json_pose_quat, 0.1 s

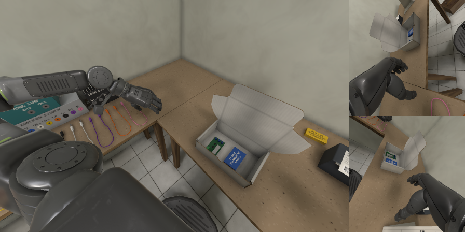R 336 -331 982, 4 6 -100, 57 82 7, 96, tips 15 -12 123, 21 106 124, 4 107 125, -12 107 122, -28 104 102. L 327 376 941, 32 13 -94, -39 92 0, 69, tips 15 -5 124, 21 -89 126, 4 -88 126, -13 -89 122, -27 -88 109. Base. Head 35 46. Camera 92 49 1340, 51 40 -76, 58 -81 -4
{"right": {"position": [0.336, -0.331, 0.982], "rotation": [0.009, 0.299, 0.954, 0.036], "gripper": 0.096, "thumb": [0.015, -0.012, 0.123], "index": [0.021, 0.106, 0.124], "middle": [0.004, 0.107, 0.125], "ring": [-0.012, 0.107, 0.122], "little": [-0.028, 0.104, 0.102]}, "left": {"position": [0.327, 0.376, 0.941], "rotation": [0.170, -0.196, 0.965, 0.034], "gripper": 0.069, "thumb": [0.015, -0.005, 0.124], "index": [0.021, -0.089, 0.126], "middle": [0.004, -0.088, 0.126], "ring": [-0.013, -0.089, 0.122], "little": [-0.027, -0.088, 0.109]}, "base": [0.000, 0.000, 0.000], "head": [0.618, 0.801]}

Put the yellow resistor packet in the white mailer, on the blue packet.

{"right": {"rotation": [0.010, 0.299, 0.954, 0.037]}, "left": {"rotation": [0.170, -0.196, 0.965, 0.035], "index": [0.021, -0.090, 0.126], "middle": [0.004, -0.089, 0.126], "ring": [-0.013, -0.089, 0.121], "little": [-0.027, -0.091, 0.108]}, "base": [0.006, 0.022, 0.071], "head": [0.616, 0.801]}
